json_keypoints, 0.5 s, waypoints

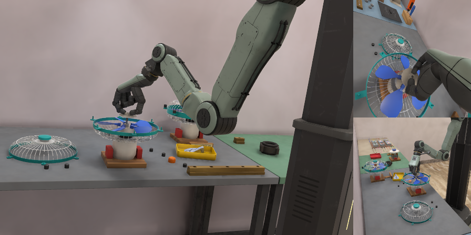R 634 -58 180, -5 0 -100, 97 25 -5, 7, tips 23 36 129, 24 72 131, 8 54 76, -14 51 68. Base. Camera -369 885 466, 62 -76 -20, -75 -65 12
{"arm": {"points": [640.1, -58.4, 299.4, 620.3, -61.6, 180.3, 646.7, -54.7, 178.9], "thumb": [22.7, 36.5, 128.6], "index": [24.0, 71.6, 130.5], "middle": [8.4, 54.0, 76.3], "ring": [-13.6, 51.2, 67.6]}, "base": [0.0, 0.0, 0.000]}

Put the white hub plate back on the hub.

{"arm": {"points": [643.1, -58.4, 286.0, 626.1, -61.1, 166.8, 645.4, -56.1, 165.6], "thumb": [23.1, 41.0, 125.7], "index": [25.1, 64.6, 127.1], "middle": [8.4, 54.1, 76.3], "ring": [-13.6, 51.2, 67.5]}, "base": [0.1, 0.0, 0.000]}
